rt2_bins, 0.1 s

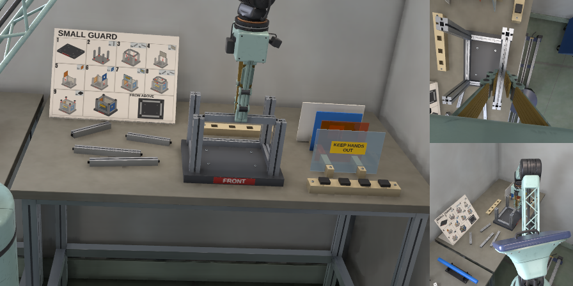R 443 -673 217, -1 0 -100, -100 0 1, 19. Base. Camera -1126 -400 888, 89 -12 -44, -9 -99 9

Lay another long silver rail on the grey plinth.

0 128 128 125 128 128 128 255 128 128 128
